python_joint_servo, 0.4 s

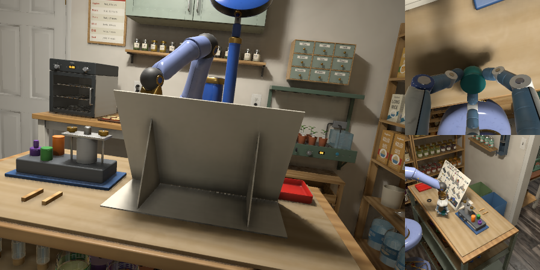R joints -73 20 -69 118 22 57 107, 418 86 52, 0 0 -100, -41 -91 0, 32, tips 0 -24 146, 22 12 146, -20 12 146. Torso joints 498. Base. Camera 1144 658 313, -87 -45 -18, -47 88 11
arm.servo_j([-1.271, 0.343, -1.205, 2.052, 0.380, 1.001, 1.865])
arm.gripper.move(0.032)
arm.move_thumb(0.000, -0.024, 0.146)
arm.move_index(0.022, 0.012, 0.146)
arm.move_middle(-0.020, 0.012, 0.146)
torso.move(0.498)
base.move(0.000, 0.000, 0.000)

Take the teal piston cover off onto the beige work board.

arm.servo_j([-1.235, 0.381, -1.170, 2.091, 0.437, 0.942, 1.864])
arm.gripper.move(0.017)
arm.move_thumb(0.000, -0.011, 0.141)
arm.move_index(0.006, 0.002, 0.138)
arm.move_middle(-0.006, 0.002, 0.139)
